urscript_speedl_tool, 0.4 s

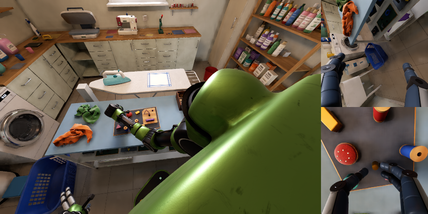R -324 801 488, 0 100 0, 6 0 -100, 27, tips 0 -23 146, 12 21 147, -12 21 147. L -418 714 -37, -59 69 42, 56 72 -41, 126, tips 0 75 145, 12 -74 147, -12 -74 147. Base. Head -48 52. Camera 856, 0 79 61, 100 0 0

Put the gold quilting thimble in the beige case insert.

speedl(in_tool([0.001, -0.001, 0.038, 0.00, 0.00, 0.00]), a=5) # right
rq_move(235) # right
set_thumb([0.000, 0.013, 0.000]) # right
set_index([0.000, -0.014, 0.000]) # right
set_middle([0.000, -0.014, 0.000]) # right
speedl(in_tool([0.000, 0.000, 0.000, 0.00, 0.00, 0.00]), a=5) # left
rq_move(0) # left
set_thumb([0.000, 0.000, 0.000]) # left
set_index([0.000, 0.000, 0.000]) # left
set_middle([0.000, 0.000, 0.000]) # left
set_base([0.000, 0.000, 0.000])
set_head([0.00, 0.00])
